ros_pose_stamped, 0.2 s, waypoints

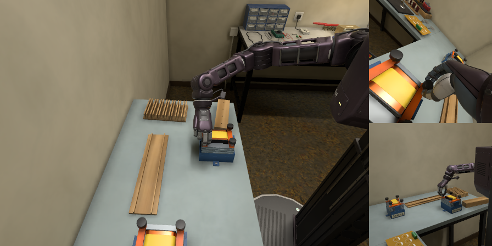R 491 120 115, -1 0 -100, -38 93 0, 21, tips 13 22 105, 21 55 106, 5 56 106, -8 34 56, -18 33 50. Base. Camera 382 652 662, 25 -71 -66, -94 -34 1
pose: {position: {x: 0.4910, y: 0.1198, z: 0.1151}, orientation: {x: 0.192, y: -0.981, z: 0.000, w: 0.003}}
gripper: {position: 0.0205}
thumb: {thumb_x: 0.0126, thumb_y: 0.0224, thumb_z: 0.1048}
index: {index_x: 0.0206, index_y: 0.0552, index_z: 0.1058}
middle: {middle_x: 0.0052, middle_y: 0.0559, middle_z: 0.1058}
ring: {ring_x: -0.0084, ring_y: 0.0339, ring_z: 0.0556}
little: {little_x: -0.0183, little_y: 0.0331, little_z: 0.0502}
base: {forward: 0.0000, left: 0.0000, turn_left: 0.000}

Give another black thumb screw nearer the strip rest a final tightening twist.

pose: {position: {x: 0.4915, y: 0.1179, z: 0.1147}, orientation: {x: 0.164, y: -0.986, z: 0.003, w: -0.002}}
gripper: {position: 0.0054}
thumb: {thumb_x: 0.0131, thumb_y: 0.0284, thumb_z: 0.1023}
index: {index_x: 0.0191, index_y: 0.0508, index_z: 0.1043}
middle: {middle_x: 0.0052, middle_y: 0.0516, middle_z: 0.1042}
little: {little_x: -0.0173, little_y: 0.0331, little_z: 0.0496}
base: {forward: 0.0000, left: -0.0001, turn_left: 0.000}
